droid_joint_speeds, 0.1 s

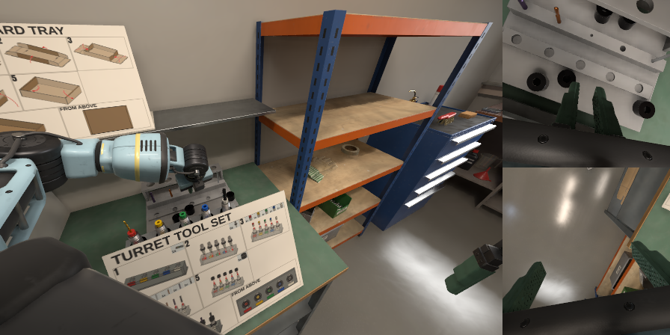R joints 91 62 -56 131 -76 112 -101, 319 -280 303, 0 1 -100, 17 99 1, 110. L joints 108 55 -113 101 -118 79 107, 515 407 142, 27 39 -88, 82 -57 0, 19. Torso joints 503. Base. Camera 115 30 604, 76 28 -58, 34 -94 0

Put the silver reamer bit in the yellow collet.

[-0.01, 0.00, 0.00, 0.00, 0.00, 0.00, 0.00, 0.00, -0.29, -0.51, 0.02, -1.04, 0.16, -0.77, -1.03, 0.83, 0.001, 0.000, 0.000, 0.00]
